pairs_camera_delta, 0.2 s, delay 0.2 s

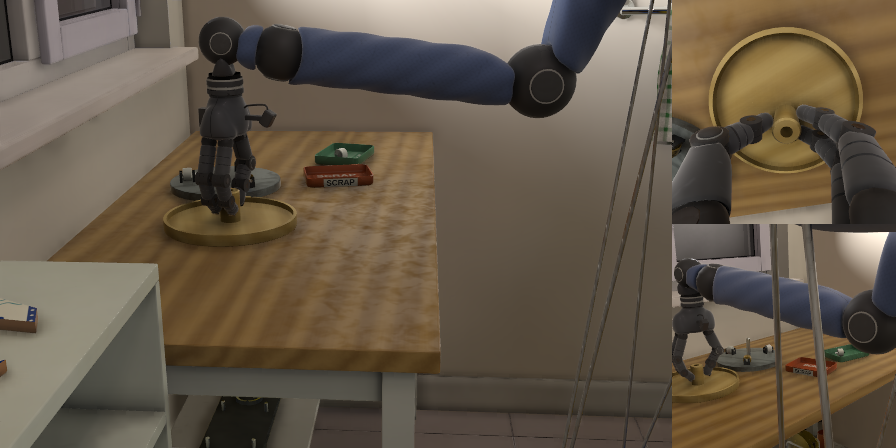R -178 -43 1548, 1 95 30, -37 29 -89, 30, tips 0 -26 176, 15 25 178, -15 27 178. Base. Camera 1255, -1 -95 -30

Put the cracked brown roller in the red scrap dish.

position x=-1 y=-33 z=-7 rotation rx=+0.0 ry=+0.9 rz=+0.4 grip=+4 thumb thumb_x=+0 thumb_y=-3 thumb_z=+0 index index_x=+0 index_y=+1 index_z=+0 middle middle_x=+0 middle_y=+1 middle_z=+0
